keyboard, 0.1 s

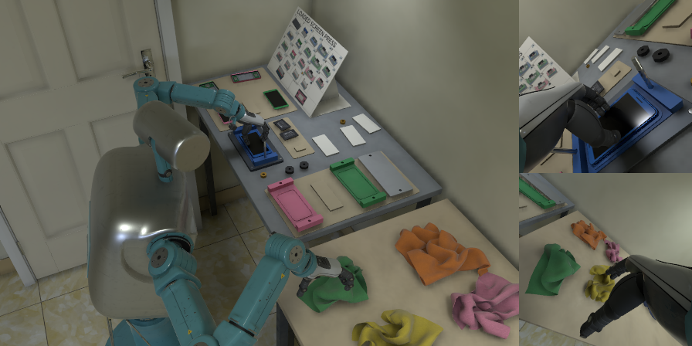R 134 1125 794, 0 100 0, 97 0 23, 96, tips 15 -12 123, 21 106 124, 4 106 125. L -44 1279 1565, 0 100 0, -92 0 -38, 43, tips 15 -19 124, 21 -78 125, 4 -76 125. Base. Camera 1318, -2 68 73, 100 2 0

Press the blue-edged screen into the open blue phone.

L> r6 z11 thumb 0 1 0
